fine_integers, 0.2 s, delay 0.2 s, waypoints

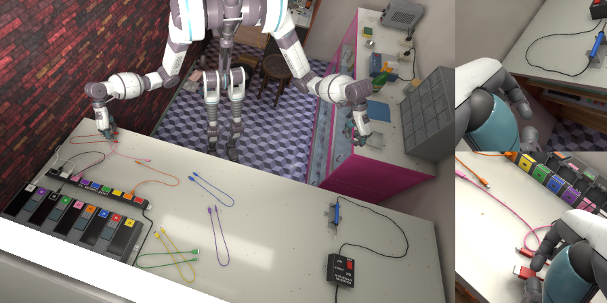R 226 -701 16, 2 9 -100, 96 -26 0, 1, tips 24 43 133, 27 74 135, 9 55 82. L 621 482 203, 0 1 -100, -94 -34 -1, 2, tips 24 -42 133, 27 -75 135, 9 -54 93. Base. Camera 1068 -282 1102, -48 15 -86, 22 97 5
22551,-70125,1605,-24469,-18696,-1097,106,2415,4303,13254,2670,7419,13502,887,5479,8215,62135,48170,20287,-25667,17912,86,238,2389,-4167,13291,2691,-7491,13546,897,-5400,9280,0,0,0

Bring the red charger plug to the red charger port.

22550,-70128,2794,-24599,-18539,-1103,0,2506,4802,13158,2707,7015,13339,887,5528,7930,62051,48191,20113,-25715,17933,60,255,2381,-4153,13294,2655,-7423,13507,896,-5399,9337,32,-17,10
